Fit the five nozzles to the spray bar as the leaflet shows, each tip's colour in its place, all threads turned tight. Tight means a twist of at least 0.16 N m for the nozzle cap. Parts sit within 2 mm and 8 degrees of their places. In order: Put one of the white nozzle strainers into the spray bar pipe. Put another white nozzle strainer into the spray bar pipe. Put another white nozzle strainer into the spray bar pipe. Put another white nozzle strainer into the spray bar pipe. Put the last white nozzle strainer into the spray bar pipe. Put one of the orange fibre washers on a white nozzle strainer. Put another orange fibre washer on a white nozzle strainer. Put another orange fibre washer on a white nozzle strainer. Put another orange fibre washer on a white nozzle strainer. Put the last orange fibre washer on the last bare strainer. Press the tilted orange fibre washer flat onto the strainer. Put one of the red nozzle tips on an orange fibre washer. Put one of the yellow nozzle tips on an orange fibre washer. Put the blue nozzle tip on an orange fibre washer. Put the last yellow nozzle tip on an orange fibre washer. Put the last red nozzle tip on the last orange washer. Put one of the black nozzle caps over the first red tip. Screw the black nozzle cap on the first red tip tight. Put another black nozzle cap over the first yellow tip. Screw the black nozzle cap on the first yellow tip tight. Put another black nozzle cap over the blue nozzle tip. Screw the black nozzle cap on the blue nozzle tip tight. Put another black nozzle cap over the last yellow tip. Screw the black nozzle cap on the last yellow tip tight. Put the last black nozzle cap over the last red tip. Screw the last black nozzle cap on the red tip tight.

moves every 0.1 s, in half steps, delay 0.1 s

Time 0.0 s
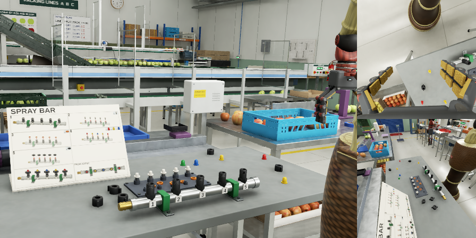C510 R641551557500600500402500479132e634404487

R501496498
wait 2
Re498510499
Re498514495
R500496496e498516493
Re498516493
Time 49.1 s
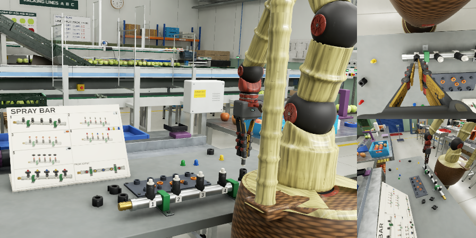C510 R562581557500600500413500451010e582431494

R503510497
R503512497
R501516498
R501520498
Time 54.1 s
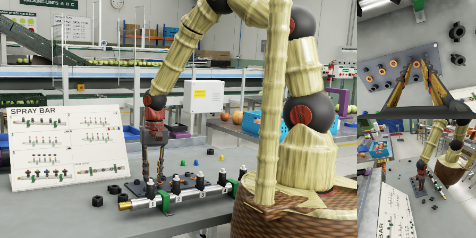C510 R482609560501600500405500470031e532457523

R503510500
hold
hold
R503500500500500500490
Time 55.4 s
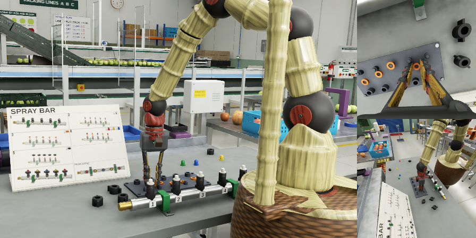C510 R482612560500600500405500470022e531458523

hold
R504480498
R504460495
R501442483
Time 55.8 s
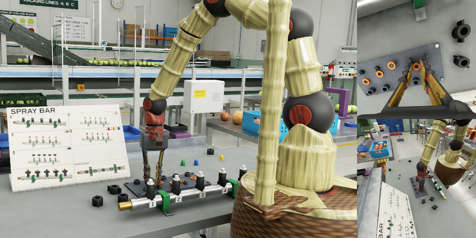C510 R482608560500600500405500470022e533456521

R505438463
R504436441
R504438426
R502440419
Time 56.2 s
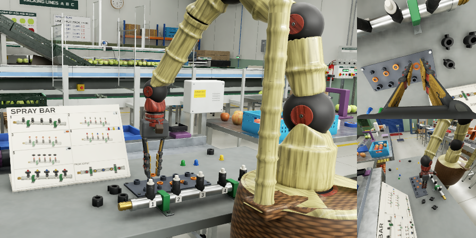C510 R482596549500600501405500470022e540447511

R501442416
R503444414
R504448413
R504452413
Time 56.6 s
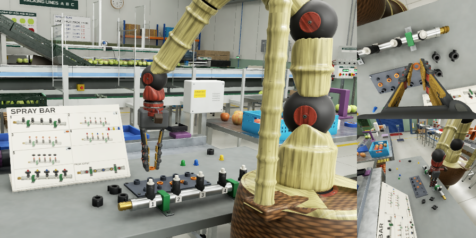C510 R482584530500600501405500470022e547439499

R504458419
R503474436
R503490456
R502506478
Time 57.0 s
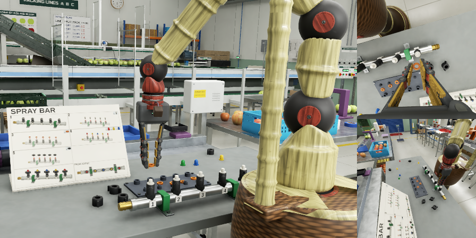C510 R482579517500600501405500470022e552436493

R501516493
R501516498
R503508500
R504502498
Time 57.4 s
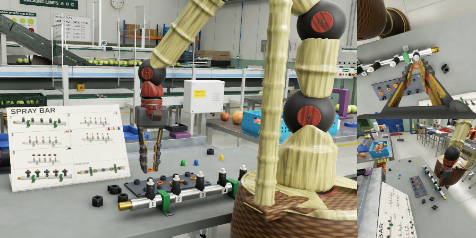C510 R482582516500600500405500470022e550437493

hold
hold
R503496500
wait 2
R505500491
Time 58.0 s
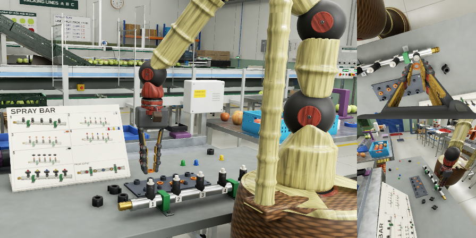C510 R482583516500600500405500470022e550437493

R507506485
R508510481
R507510482
R506508487
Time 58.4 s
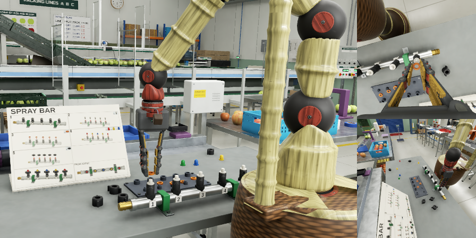C510 R483585513500600500405500470022e549438492

R505508494
R504510498
R503510500
R503512500
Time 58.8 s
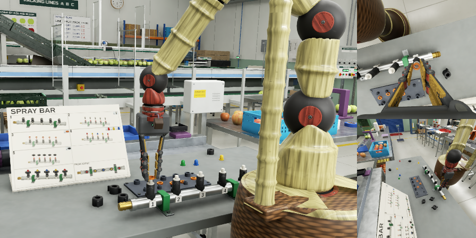C510 R483587512500600500405500470022e548439492

R503512500
R504510498
R503506500
hold
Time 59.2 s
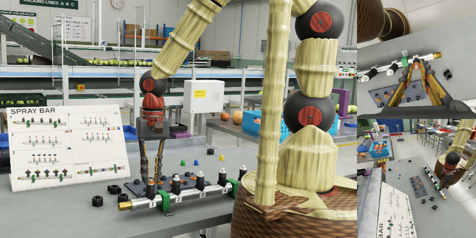C510 R483590512500600500405500470022e546440493

hold
R503500500502500501510
R503500500502500501509
R503500497500500500500
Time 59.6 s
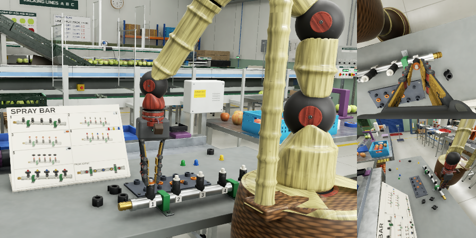C510 R483590512500600500405500470022e546440493

hold
hold
R503496500
hold
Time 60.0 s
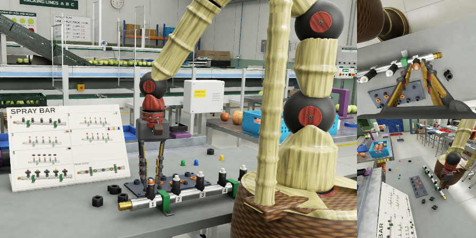C510 R483591511500600500405500470031e546440493

hold
hold
hold
R503480500
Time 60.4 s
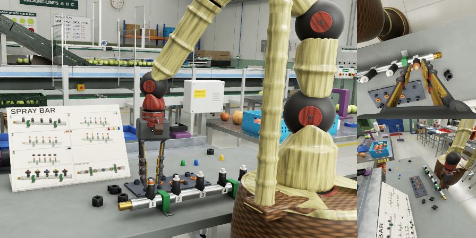C510 R483591512500600500405500470031e546440493

R503462503
R504452521500496500500
R507454545500490500500
R508472576500484500500
